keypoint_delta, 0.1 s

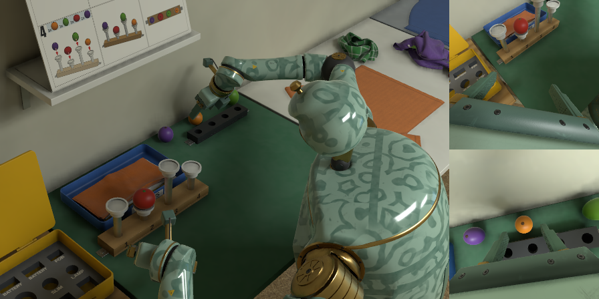R 13 1112 1654, -37 87 33, 67 0 75, 67. L -66 1039 977, -18 68 71, 97 26 -1, 110. Base. Camera 1172, 4 60 80, 100 -7 0

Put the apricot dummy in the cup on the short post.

R499501500 L500500500504502500495499500 B500500500
